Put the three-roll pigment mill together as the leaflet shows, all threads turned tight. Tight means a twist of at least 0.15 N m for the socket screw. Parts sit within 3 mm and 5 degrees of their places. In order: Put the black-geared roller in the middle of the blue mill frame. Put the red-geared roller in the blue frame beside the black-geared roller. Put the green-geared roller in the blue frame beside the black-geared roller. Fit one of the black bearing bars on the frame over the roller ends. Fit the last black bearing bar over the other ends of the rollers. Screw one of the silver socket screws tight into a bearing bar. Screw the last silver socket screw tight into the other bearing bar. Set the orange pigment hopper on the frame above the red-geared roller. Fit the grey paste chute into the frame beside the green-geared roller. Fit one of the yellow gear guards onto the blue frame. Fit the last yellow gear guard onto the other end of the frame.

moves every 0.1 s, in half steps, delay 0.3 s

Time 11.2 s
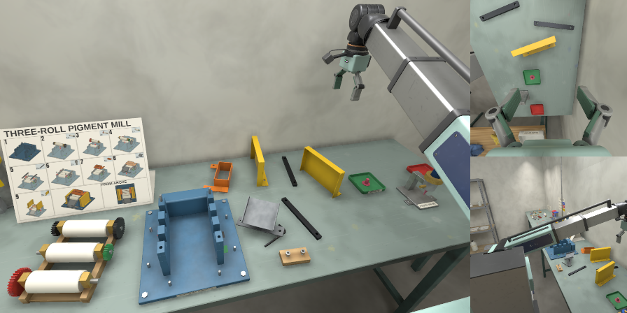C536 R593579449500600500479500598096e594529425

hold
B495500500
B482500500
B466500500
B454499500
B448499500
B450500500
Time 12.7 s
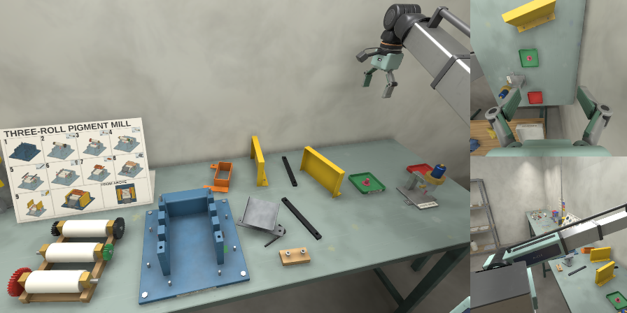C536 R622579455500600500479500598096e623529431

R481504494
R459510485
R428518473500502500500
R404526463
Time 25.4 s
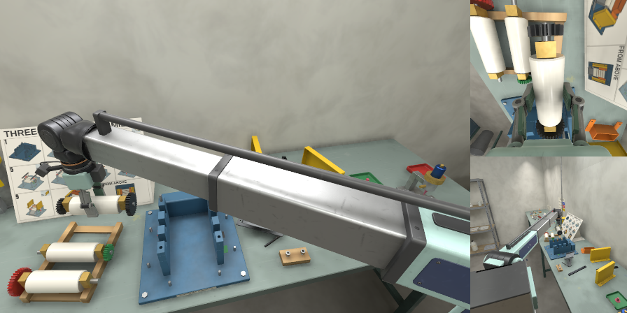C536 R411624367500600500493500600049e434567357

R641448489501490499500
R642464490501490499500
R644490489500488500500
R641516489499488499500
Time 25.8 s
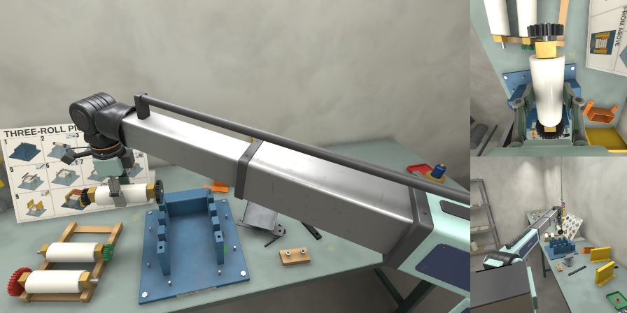C536 R433613365500600500488500599049e456558355

R626544491499490499500
R609562492499492499500
R579562492501494499500
R554548497
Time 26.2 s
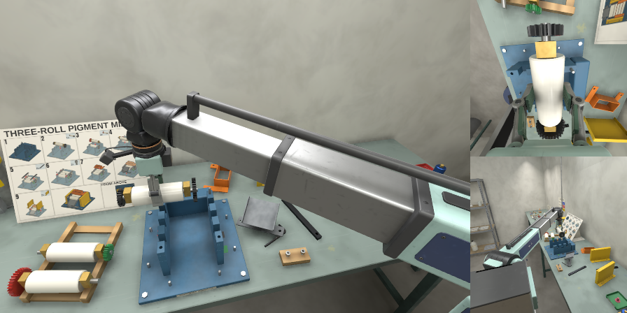C536 R456615364500600499481500598049e478560352

R530526497
hold
hold
hold
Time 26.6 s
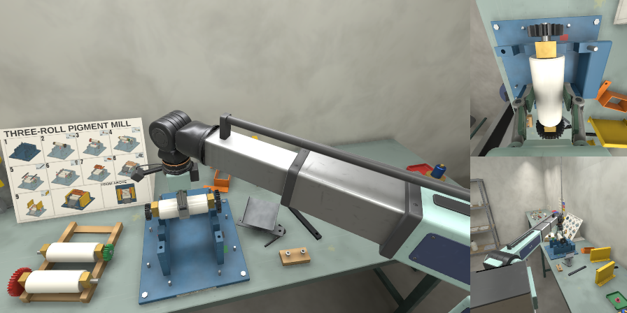C536 R467625363500600500478500598049e489569351

hold
R501496499
R504500498
R506504500
R506506500
R503506500
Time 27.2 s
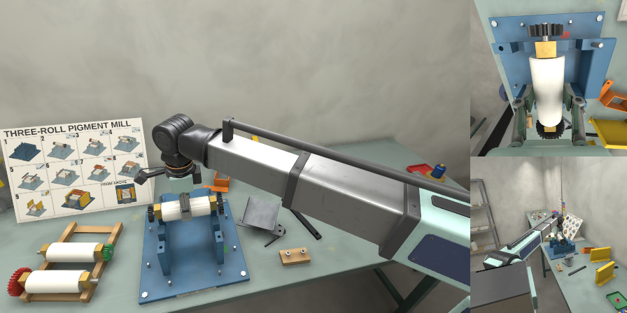C536 R468626363500600500478500598049e489569350

R501506499
R501506499
R501508499
R501508499
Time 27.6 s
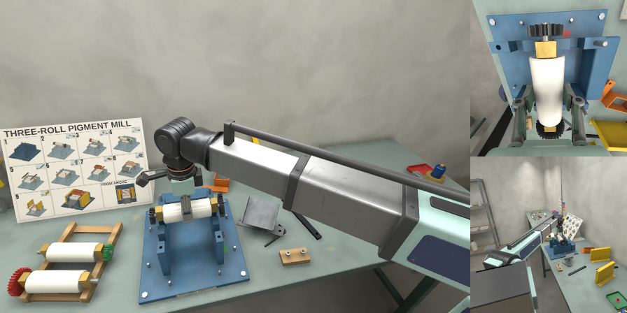C536 R468628363500600500478500598049e490571350

R500508500
R503510500
R501508501
R501506499
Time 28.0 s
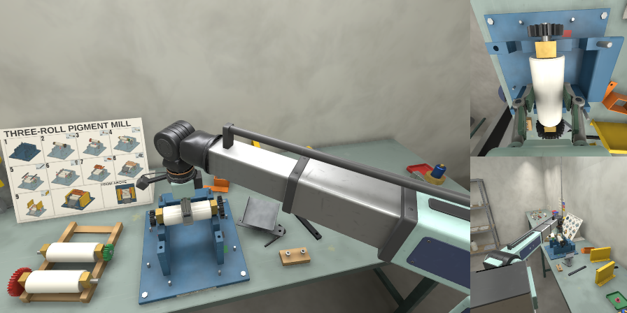C536 R468630363500600500478500598049e490573350

R501508499
R501508499
R503508500
R501508501
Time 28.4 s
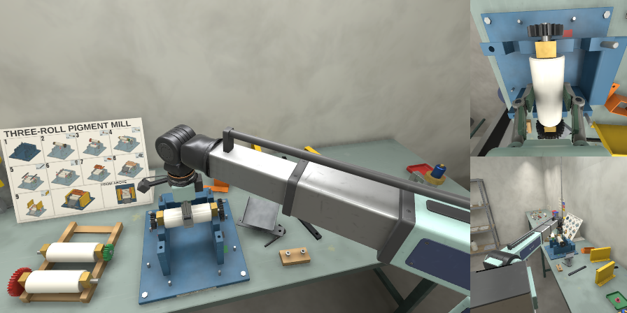C536 R468632363500600500478500598049e490575350

R501508501
R503506500
R501506499
R501506499
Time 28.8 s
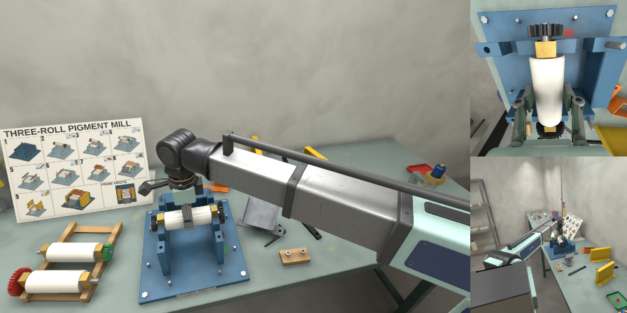C536 R468635363500600500478500598049e490577350

R501508499
R503508500
R503508500
R503508500
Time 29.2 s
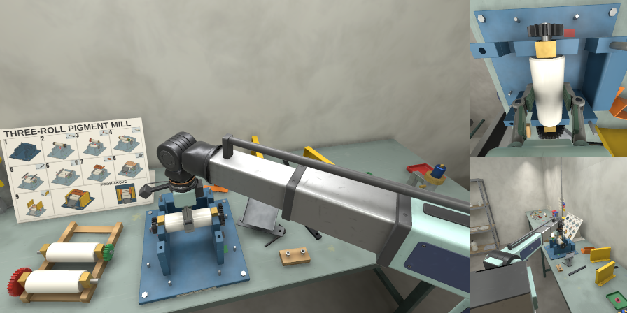C536 R468637363500600500478500598049e490579350

R503508500
R503506500
hold
hold
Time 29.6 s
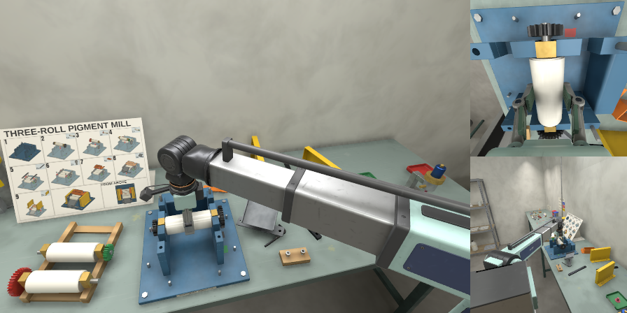C536 R468639363500600500478500598049e490581350

R500494500
hold
hold
hold
R500500500500500500511
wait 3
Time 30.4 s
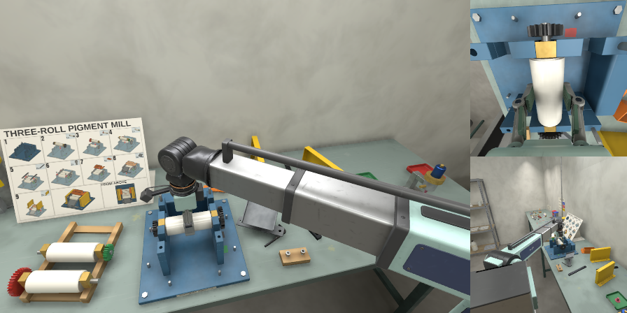C536 R468640363500600500478500598049e490582350

hold
hold
R501484499
R503466500
R500446500
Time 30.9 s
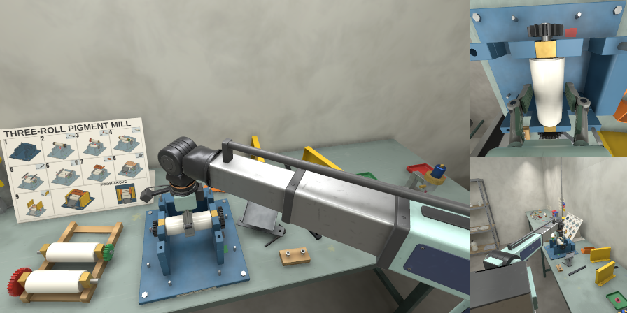C536 R468640363500600500478500598060e490582350

R496436499
R478438494496502499500
R458446487491502498500
R426462478486506498500
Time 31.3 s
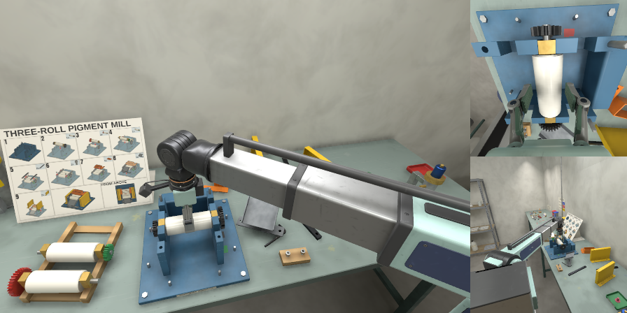C536 R468633363500600500478500598060e490576350

R398478471481508497500
R377494463479510497500
R369506461477510496496
R367516460477510496500
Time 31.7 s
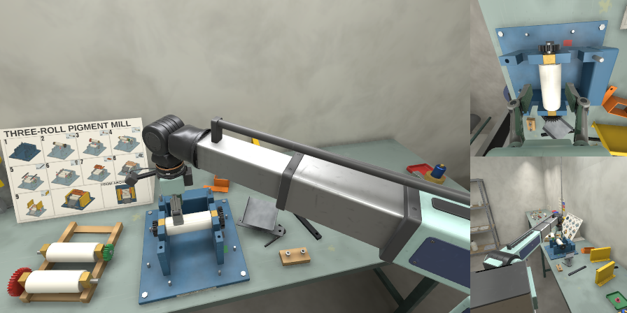C536 R458625359501600493481507598060e479569351

R367524460476510497500
R367528460476510497500
R367528460476510497500
R367528460476510497500
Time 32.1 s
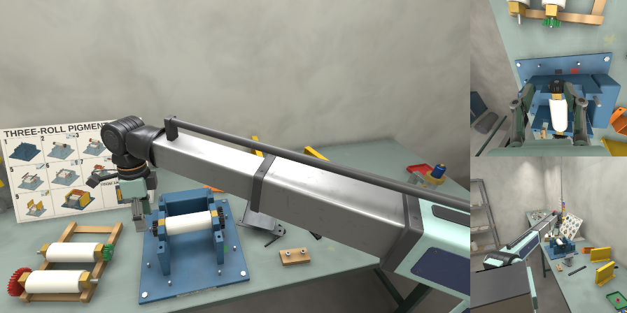C536 R436627353503598480487520597056e457572353

R367528460474510499500
R366524458476510500500
R369520461476510500500
R383518463479510500500
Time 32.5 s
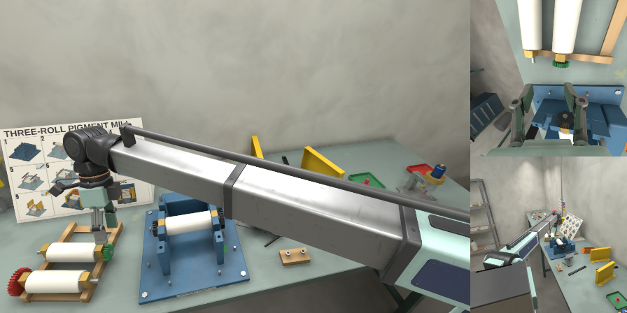C536 R414632346503594467493533594056e435578355

R403520468482508500500
R436526470489506501500
R463528475493504502500
R483522483
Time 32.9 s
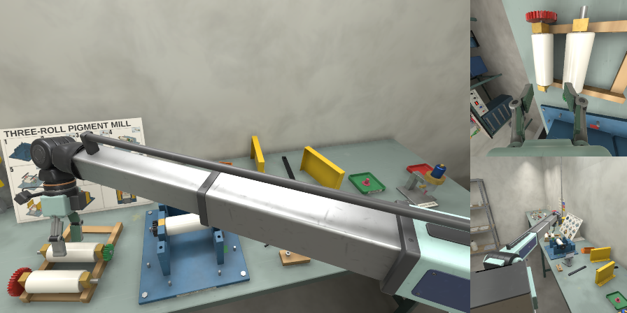C536 R394635340502589455498545589056e417583356

hold
hold
hold
hold
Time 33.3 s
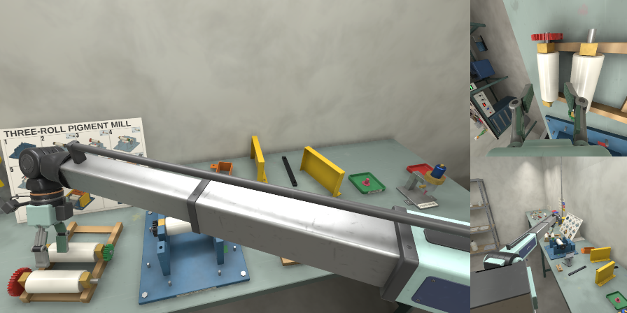C536 R389639337500588452499548588056e412588355

R501514493
R502528486
R503542479
R504548474
R503548476
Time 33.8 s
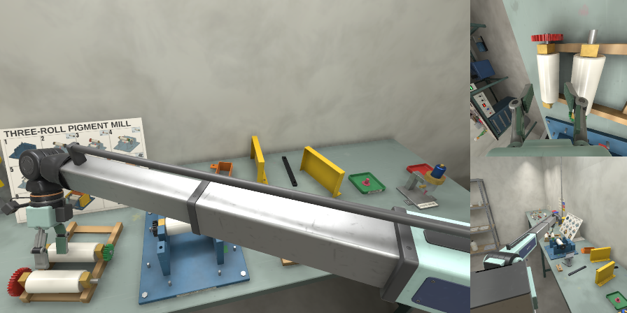C536 R389641336500588452499548588056e413589354

R501542477
R500532482
R501524487500500500496
R499516492
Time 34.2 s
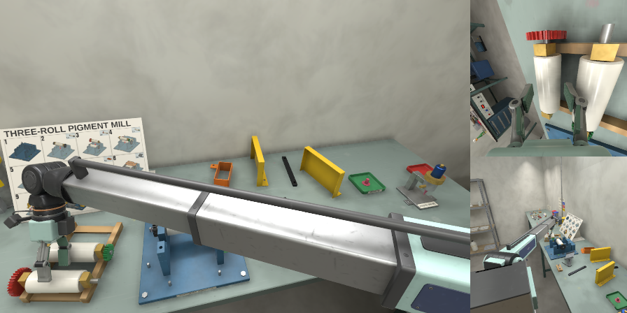C536 R390648332500588452499548588056e413596351

R500512494
hold
hold
hold
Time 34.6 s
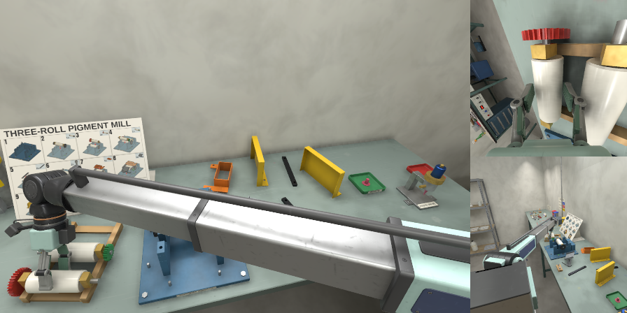C536 R390652330500588452499548588052e413599349

R500500500500500500487
hold
hold
hold
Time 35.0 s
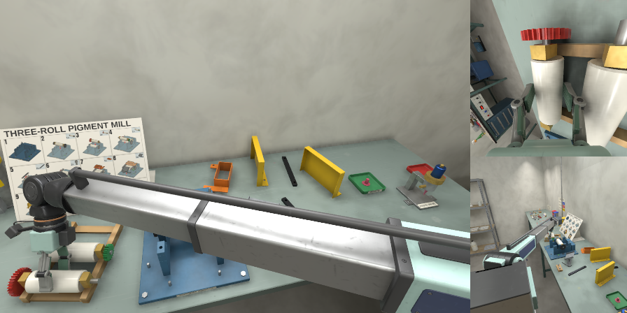C536 R390652330500588452499548588049e413600349

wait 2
R500480500
R500458500
R504428501
R513406506500498500500
R534396522
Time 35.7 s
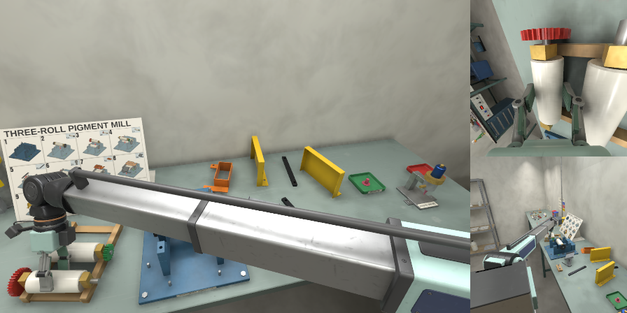C536 R390652330500588453499547588049e413598348

R556400536500496500500
R582410552497494500500
R600422562499492501500
R610434568497490500500
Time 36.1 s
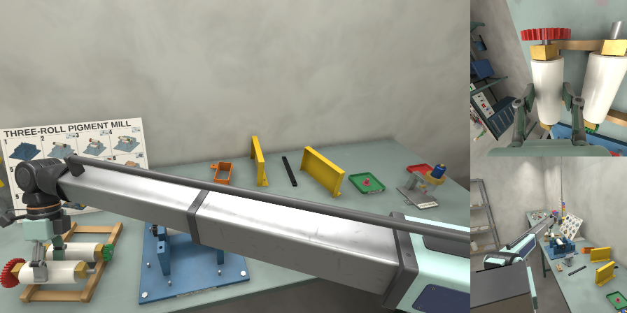C536 R392638331501588453499547588049e417585351

R618440572500490500500
R619446574500490500500
R621452575500490500500
R621458575500490500500
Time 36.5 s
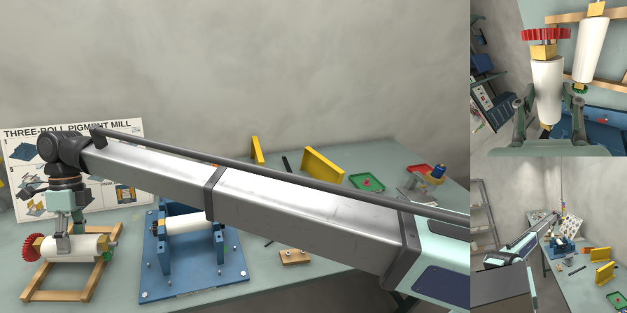C536 R408626342503588452495548588049e432575360

R621462575500490500500
R624468575500490500500
R625474576499490499500
R624484578499490499500
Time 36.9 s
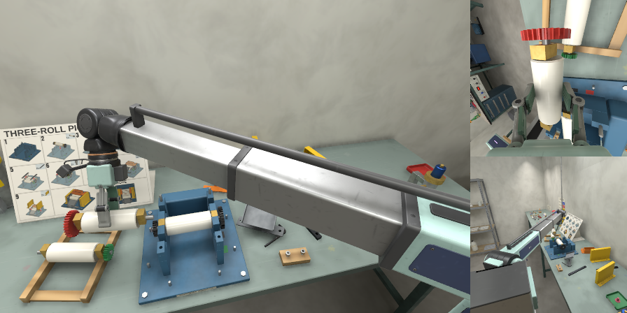C536 R428619354505588453490547587049e450569370

R621494575500490500500
R605512566500492500500
R585528552500492500500
R557540535
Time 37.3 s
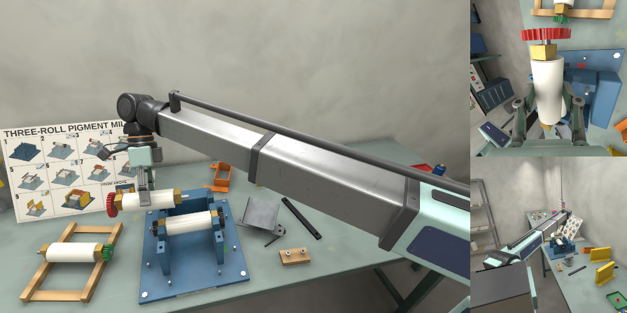C536 R449616367508588453485548587049e467567381

R532542521
R513528509
R504512504
hold
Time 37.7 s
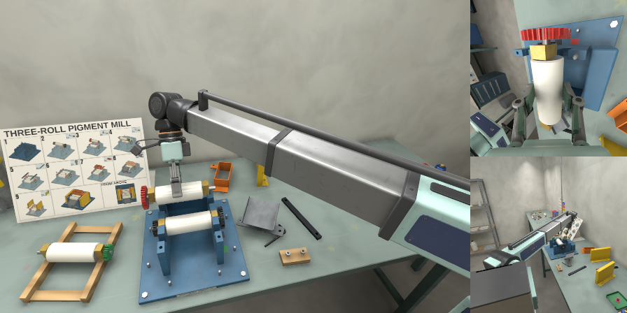C536 R462621375510588454481548586049e477572386

hold
hold
hold
R504498501
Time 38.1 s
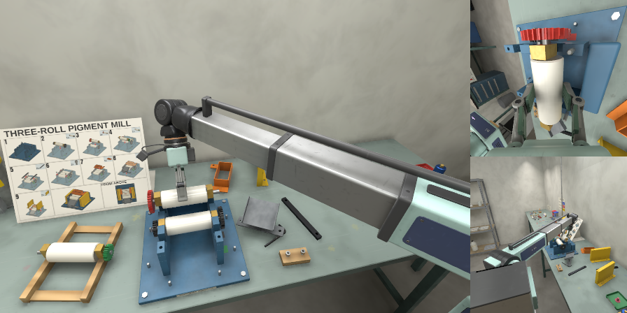C536 R463625376510588454481547586049e477574387

R506500502
R506506502
R503508503
R501508501
R501508501
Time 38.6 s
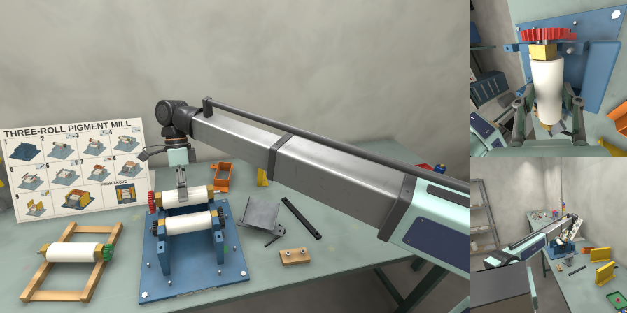C536 R464625376510588454481547586049e478575387

R501508501
R501508501
R500508500
R500508500
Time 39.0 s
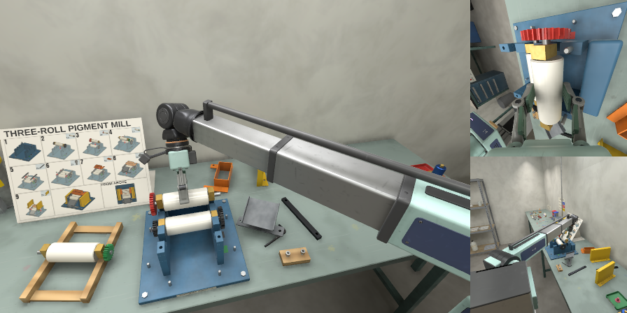C536 R464628376510588454481547586049e478577387

R500508500
R500510500
R500510500
R501510501
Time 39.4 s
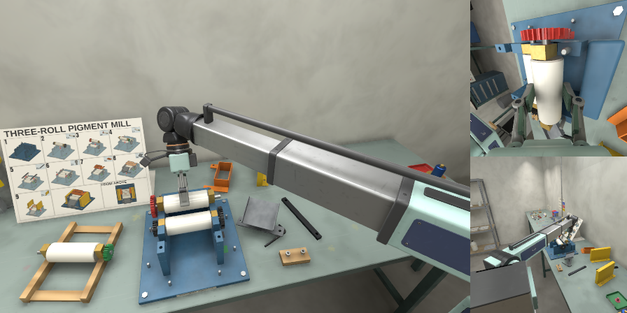C536 R464630376510588454481547586049e478579387

R501508501
R501508501
R500508500
R500508500
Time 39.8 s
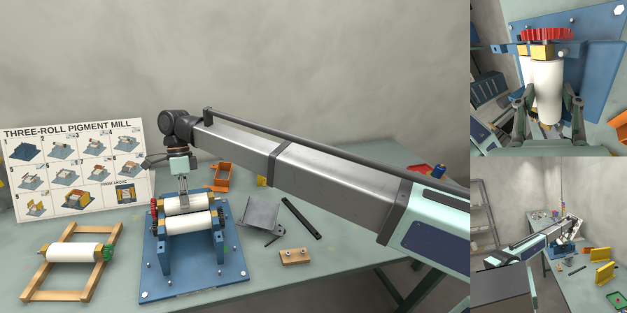C536 R464633376510588454481547586049e478582387

R500508500
R501508501
R501508501
R501508501
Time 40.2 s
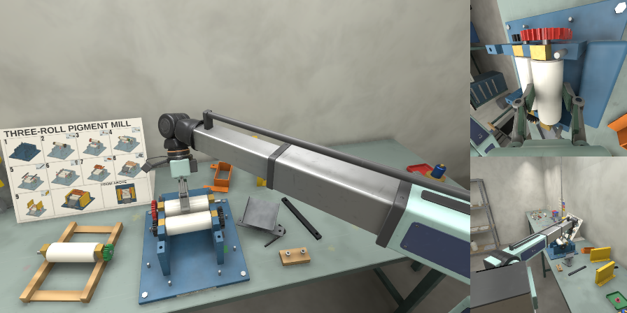C536 R464635376510588454481547586049e478584387

R500504500
R500500500
hold
hold
